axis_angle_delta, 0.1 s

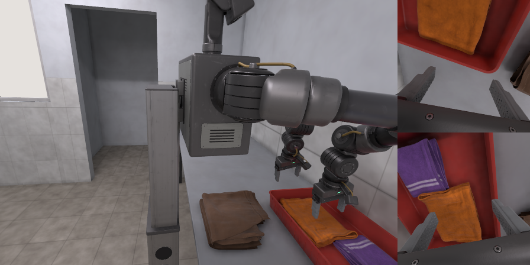R 457 -191 189, 19 9 -98, -98 4 -19, 90. L 468 54 184, 23 22 -95, -97 4 -23, 90. Base. Camera -117 -645 638, 19 93 -30, 98 -19 4

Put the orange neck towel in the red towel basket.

right position: -2.3 0.0 1.6; rotation: -0.48 0.86 -0.15 3.2
left position: -2.2 1.8 1.8; rotation: -0.62 0.78 -0.10 5.2
